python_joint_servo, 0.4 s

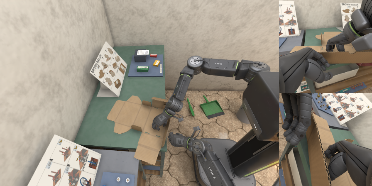R joints 86 25 -104 93 54 -49 52, 568 -11 14, 2 -5 -100, 85 52 -1, 35, tips 12 14 104, 20 53 103, 3 70 105, -11 68 102, -23 70 92. L joints 65 51 -87 123 29 -46 107, 485 49 52, 4 -64 -77, -100 -6 0, 13, tips 13 -26 105, 18 -52 105, 3 -51 105, -11 -51 102, -23 -53 92. Torso joints 662. Base. Camera 577 416 844, 14 -65 -75, -99 -11 -10
right.servo_j([1.502, 0.435, -1.823, 1.616, 0.950, -0.859, 0.901])
right.gripper.move(0.035)
right.move_thumb(0.012, 0.014, 0.104)
right.move_index(0.020, 0.053, 0.103)
right.move_middle(0.003, 0.070, 0.105)
right.move_ring(-0.011, 0.068, 0.102)
right.move_little(-0.023, 0.070, 0.092)
left.servo_j([1.142, 0.897, -1.510, 2.148, 0.508, -0.803, 1.869])
left.gripper.move(0.013)
left.move_thumb(0.013, -0.026, 0.105)
left.move_index(0.018, -0.052, 0.105)
left.move_middle(0.003, -0.051, 0.105)
left.move_ring(-0.011, -0.051, 0.102)
left.move_little(-0.023, -0.053, 0.092)
torso.move(0.662)
base.move(0.000, 0.000, 0.000)

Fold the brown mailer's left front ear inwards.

right.servo_j([1.491, 0.423, -1.835, 1.594, 0.970, -0.856, 0.880])
right.gripper.move(0.042)
right.move_thumb(0.014, 0.012, 0.105)
right.move_index(0.017, 0.067, 0.105)
right.move_middle(0.004, 0.067, 0.106)
right.move_little(-0.023, 0.069, 0.092)
left.servo_j([1.155, 0.899, -1.524, 2.134, 0.544, -0.762, 1.823])
left.gripper.move(0.000)
left.move_thumb(0.013, -0.033, 0.105)
left.move_index(0.018, -0.044, 0.105)
left.move_middle(0.003, -0.042, 0.106)
left.move_ring(-0.011, -0.043, 0.102)
left.move_little(-0.023, -0.045, 0.092)
